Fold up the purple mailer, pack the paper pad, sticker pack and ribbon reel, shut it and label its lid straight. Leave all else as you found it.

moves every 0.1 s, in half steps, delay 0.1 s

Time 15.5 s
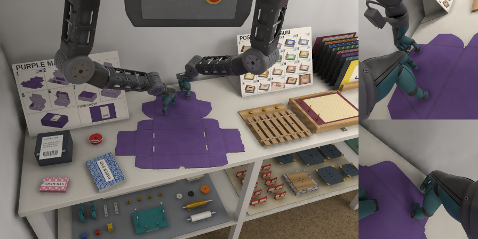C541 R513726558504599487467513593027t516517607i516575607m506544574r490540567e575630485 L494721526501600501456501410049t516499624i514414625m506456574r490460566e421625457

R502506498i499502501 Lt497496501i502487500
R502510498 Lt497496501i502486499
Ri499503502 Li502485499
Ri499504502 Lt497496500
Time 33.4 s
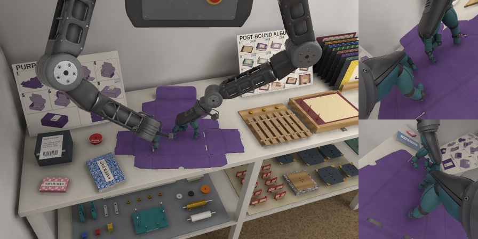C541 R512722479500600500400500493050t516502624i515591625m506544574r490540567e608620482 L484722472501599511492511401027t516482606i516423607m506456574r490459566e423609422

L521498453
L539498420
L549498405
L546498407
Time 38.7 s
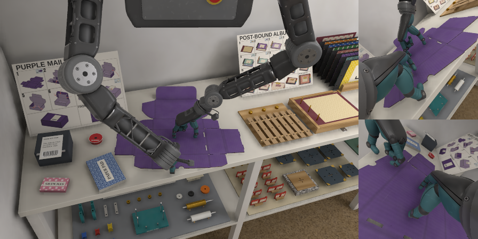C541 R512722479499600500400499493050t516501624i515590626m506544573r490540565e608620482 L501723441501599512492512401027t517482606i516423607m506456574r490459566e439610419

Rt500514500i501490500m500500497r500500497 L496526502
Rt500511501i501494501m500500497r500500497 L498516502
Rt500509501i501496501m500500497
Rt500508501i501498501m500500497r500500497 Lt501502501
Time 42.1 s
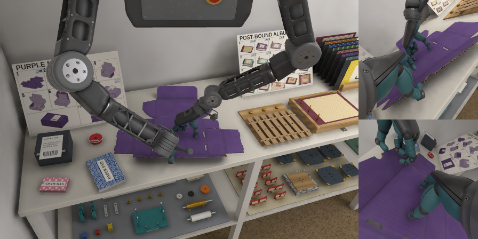C541 R511722479500600500400500494051t515501624i513589625m506544573r490541564e608620481 L499715449501599510492511401026t515481605i516423607m506456574r490459566e432605415

hold
Lt500500498
L497500516t499500499
L486492525502504500500
L475484536502506500500t499500499
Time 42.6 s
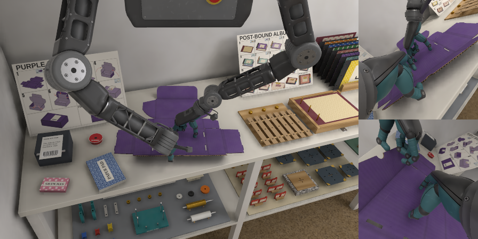C541 R511722479500600500400500495050t515501624i513589625m506544573r490541564e608620481 L499714449501599510492510401026t516481606i516423607m506456574r490459566e432605415

L465482544
L465484542t497500499
L463490548
L460496553t496500499
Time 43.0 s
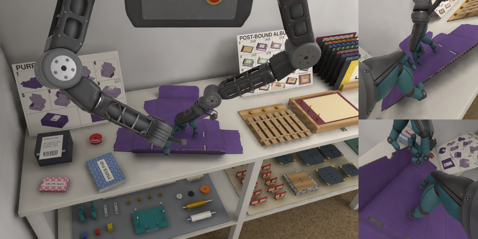C541 R511722479500600500400500495050t514502624i514591625m506544573r490541564e608620481 L494710456502599510490511401027t518482606i516423607m506456574r490459566e424602415

L456508557
L458516553
L465522548
L469532540
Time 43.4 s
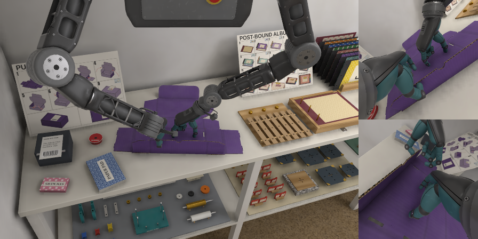C541 R511722479500600500400500495050t514502624i514591625m506544573r490541564e608620481 L487711465501599511489511401026t516481606i516423607m506456574r490459566e421602416

L484532535
L492534530t498501499
L496536524
L497534516t499501500
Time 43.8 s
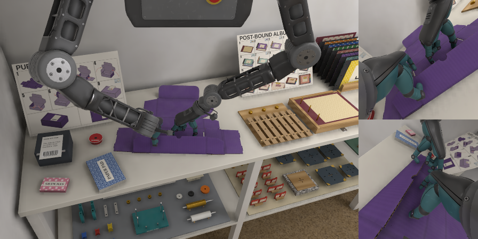C541 R511722479500600500400500494050t514502624i514591625m506544573r490541564e608620481 L484717471501599511489511401026t515481606i516423607m506456574r490459566e421606420

L493530516t501503500
Lt502504501
Lt503505502
L493522514t504506502
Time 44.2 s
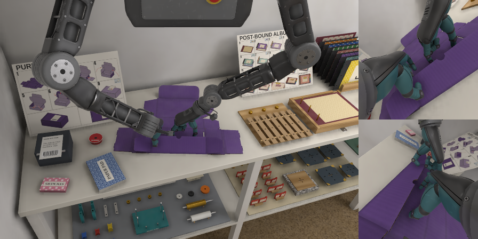C541 R511722479500600500400500495051t514501624i513590625m506544573r490541564e608620481 L484719472501600509489509401024t513479605i516423607m506456574r490459566e422607421

L493518512t503512507i499494507
L493506508t502521517i498485518
L494490500t496526518i499489516
L497472492t500517513
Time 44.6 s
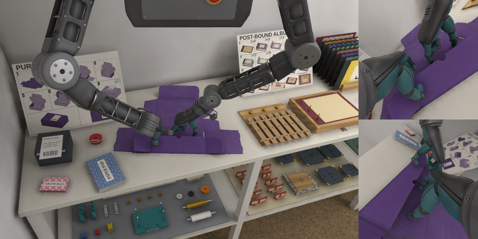C541 R511722479500600500400500495051t514501624i514590625m506544573r490541564e608621481 L483719472501600509489509401047t516496616i514412621m506456574r490459566e421607420

R512516497500500500500 L501456480t502503504i501498502
R509486491500506500500 L500454464t504498501e484466475
R507456478500512502500 L503454456t503494501e486464473
R510454449500510504500t500499500m500500502r500499502 L503452452t500494501
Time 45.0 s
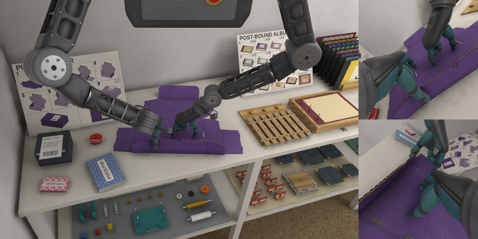C541 R512721479501600501400501496049t515504625i515591625m506544573r490541564e609620479 L483711468501599511489511401058t517506624i515408626m506456574r490459566e418602417

R519480427 L495454454500502500500t498494501e466470494
R521508421500502500500m500500501 L472472440496508500500t498496500e443476514
R516526435 L447492430494514502500e426482533
R506532464 L435500425494516502500e430478531
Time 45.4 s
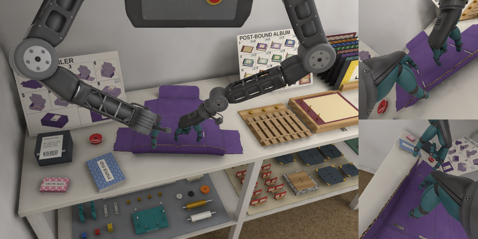C541 R516716466500600500400500501049t515503625i515591625m506544574r490540566e613616466 L482702457501599510487510401052t516499625i515408626m506456574r490459566e411596415

R503530488 L435502425494516502500e438482532
R500524500 L439510430492514501500e450488533
R500520500 L440528440494514502500
R500518500 L455556461
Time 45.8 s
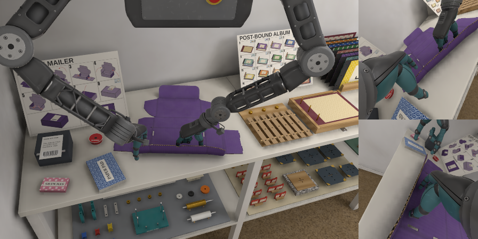C541 R516722461500600500400500501051t515502624i515591625m506544574r490540566e610617462 L467703440501600504475505403051t516498625i515408626m506456574r490459566e396592424

R504520500t501502500 L471574486
R508522503t501504500 L488552499
Rt501505500i500501500 L494520500498500502500
Rt501506501
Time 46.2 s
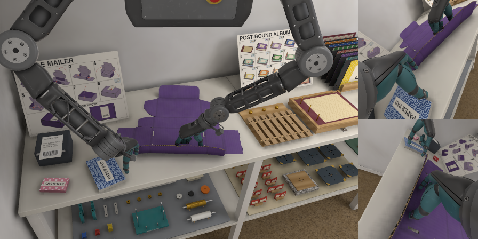C541 R516722461500600500400500501052t514499624i515590625m506544574r490540566e609617462 L462714436502600504472504404051t516498624i515408626m506456574r490459566e399596425

Rt502506501i500501501
Rt502506501
Rt502507501
Rt502507501i500502500 L500498502
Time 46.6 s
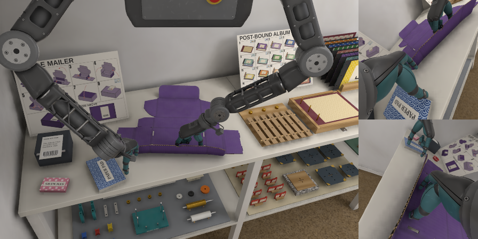C541 R516722461499600500400499501052t514500624i515590626m506544574r490540566e610617462 L462715436501600503472503404051t516498624i515408626m506456574r490459566e399596425

R506522502t502508501
Rt503508501 L500500500
Rt503509501
Ri501502500
Rt503509501 Lt500499500
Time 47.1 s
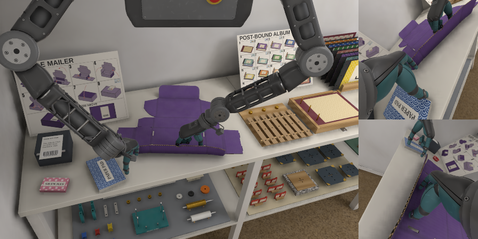C541 R516722461500600500400500501051t514501624i515591626m506544574r490540566e610617462 L462715436501600503472503404051t516498624i515408626m506456574r490459566e399596425

Rt503510501 L497496516502498500500t500495497i500508492
Rt503510501 L495494540502496498500t500490490i500511487
L500496558506486498500t500489491i500508494
Rt503510501 L512502563512470499500t500488498i500507503m500500498r500500498
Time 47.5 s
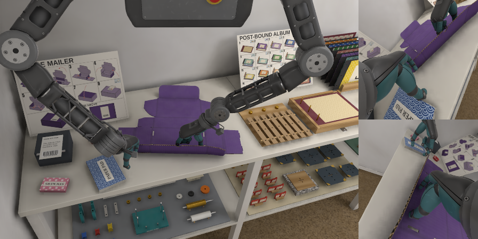C541 R516722461500600500400500501051t514501624i515591626m506544574r490540566e610617462 L462714442501600504474505403038t516490619i515419616m506456574r490459566e398596426

Rt503511501i500501500 L528506558516460499500t501482494i502515498m500500497r500500497
L541508553516458499500t501482494i503519494m500500497r500500497
Rt503512501 L549508543516460499500t501485493i502515492m500500497r500500497
L554506532516462501500t500494497i501506496m500500497r500500497
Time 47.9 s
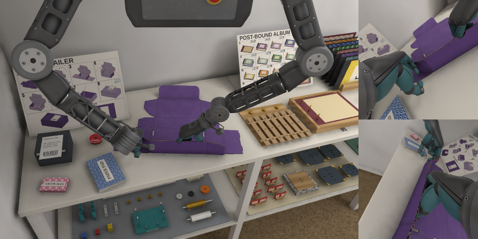C541 R516722461500600500400500501051t515501624i515591626m506544574r490540566e610617462 L468715454500599516502516401010t516471612i517436614m506456571r490459563e407601423

Rt504512501 L553504520512468503500t499518499i497480497m500501503r500500503
L549502511506478502500t497520500i497475498
Rt504512501i501500500 L534500508t498516501i497474498m500500505
Lt500507500i499484498m500499502
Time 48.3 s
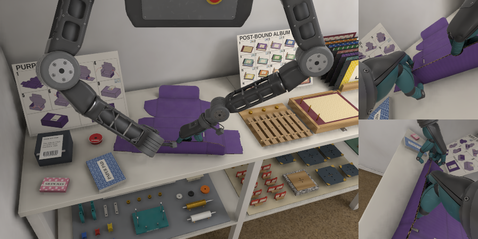C541 R516722461500600500400500501051t515502624i515592625m506544574r490540566e610617462 L478716458495597522522523405030t515483611i515419611m506457573r490460565e423607421

Rt504513501 L508500503500500500500
Li500498500
Rt504514501i500500499 Lt500500499i500504500
L516502507498502500500t502488495i503522498
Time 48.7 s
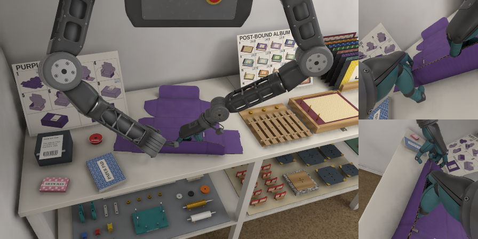C541 R516722461500600500400500501051t515501624i515591625m506544574r490540566e610617463 L478716458495597523523523405040t515487611i514409609m506457574r490459566e425608420

Rt504515500i500499500 L527504514498506500500i503522498
L537504515500510500500i502518499
Ri500500501 L545502511500514500500t501492499i502511500
Rt502517501 L548500501498516500500t500494500i500504500
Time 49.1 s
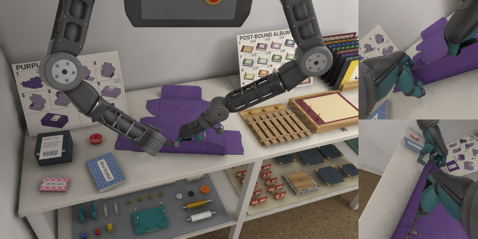C541 R516722461500600499400500501050t517500624i515587625m506544574r490540566e610617463 L479716460495597523519523405018t517476606i517429608m506456572r490459566e425609421

Ri501505501 L552498496494518498500t500495500i500498499
Rt501518500i501507500 L553496494494520498500t500494500
Rt500519500i501511500 L551496493494518500500t500494500
Ri501516500 L539496491494516502500t500503500i501504499
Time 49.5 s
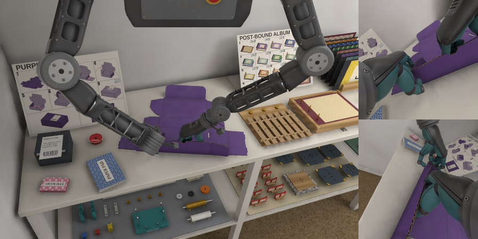C541 R516722461499600499400499501044t517502624i515580626m506544574r490540566e611616463 L483716459499598521508521403011t517468607i517428608m506456573r490459566e423609422

Ri501518499 L535498490494512502500t500504498i501508498m500501500r500500498
Rt499515500i501521499 L534500494496510502500t500500497i502512496m500500498r500500497
Ri501524498 L535500492496508502500t501495496i502512495m500500497
Ri501522497 L537502492496508500500t501495498m500500497r500500497
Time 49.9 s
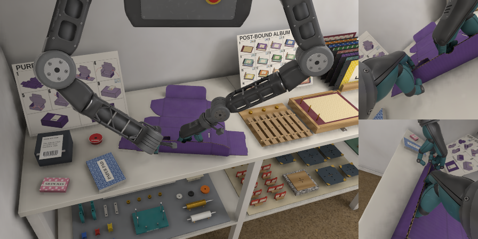C541 R516722461500600499400500501051t515502624i515593626m506544574r490540566e610616462 L484715457501598519502519402006t517468604i518436606m506456568r490459563e421608422

Rt500516500 Lt501493499i501508498m500500497r500500497
Ri500503499 L522500499i501507499m500499498
Rt500520500i500499500 Lt500495499i501507499m500499498r500500497
Rt501521501i500496501 Lt500496499i501507498m500499499
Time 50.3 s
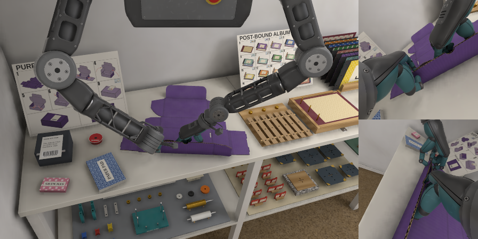C541 R516722460503600500400503501059t515500624i516603623m506544574r490540566e610617462 L486715457501598518500518402000t518462603i519442605m506456563r490459560e421608422

Rt501521500i500493501 Lt501493498i501507498r500499497
Ri499490502
R516504505t501521500i499489502 Lt501497499i501503499r500500499
R538482503502504506500i499487502 Lt500501499i500500499r500501502
